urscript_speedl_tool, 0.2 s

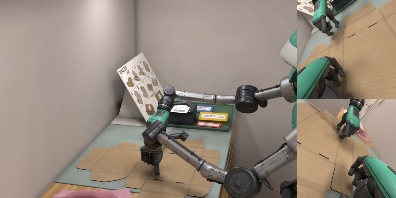R 37 719 1643, -9 98 -18, -43 -20 -88, 27, tips 16 18 106, 16 76 108, 6 43 74, -10 40 66, -21 39 60. L 21 728 1406, 0 100 -1, 7 -1 -100, 26, tips 16 -18 107, 16 -75 107, 6 -44 74, -10 -40 66, -22 -39 59. Base. Camera 736, 0 31 95, 100 1 0

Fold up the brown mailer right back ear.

speedl(in_tool([0.003, -0.010, 0.048, 0.00, 0.00, 0.00]), a=5) # right
rq_move(184) # right
set_thumb([0.000, 0.000, 0.000]) # right
set_index([0.000, 0.000, 0.000]) # right
set_middle([0.000, 0.000, 0.000]) # right
set_ring([0.000, 0.000, 0.000]) # right
set_little([0.000, 0.000, 0.000]) # right
speedl(in_tool([0.001, 0.000, 0.058, 0.00, 0.00, 0.00]), a=5) # left
rq_move(185) # left
set_thumb([0.000, 0.000, 0.000]) # left
set_index([0.000, 0.000, 0.000]) # left
set_middle([0.000, 0.000, 0.000]) # left
set_ring([0.000, 0.000, 0.000]) # left
set_little([0.000, 0.000, 0.000]) # left
set_base([0.000, 0.000, 0.00])
